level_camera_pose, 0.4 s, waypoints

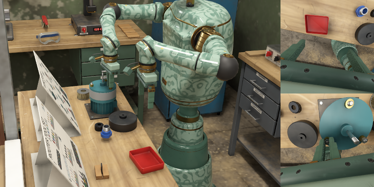R -112 815 1725, 1 100 0, -47 0 88, 12. L 48 716 1397, 1 100 0, -29 0 96, 110. Base. Camera 979, 2 45 90, 100 -4 0
R472704681501600500453500588012 L512679599501600500471500596110 B500500500

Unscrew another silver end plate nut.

R472704681500600501402500522000
